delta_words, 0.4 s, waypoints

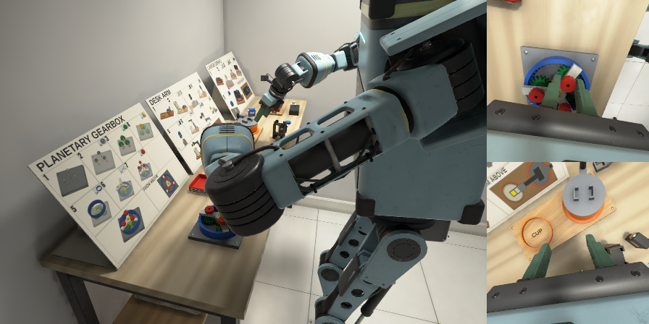R 78 453 1187, -40 87 28, 58 1 82, 60. L -35 518 670, 1 100 -1, 92 -1 -38, 25. Base. Camera 576, 0 49 87, 100 0 0

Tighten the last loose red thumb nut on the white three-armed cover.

R right 0 L up 1 away 1 tipaway 1 cw 52 tipright 1 close 12 B500500500
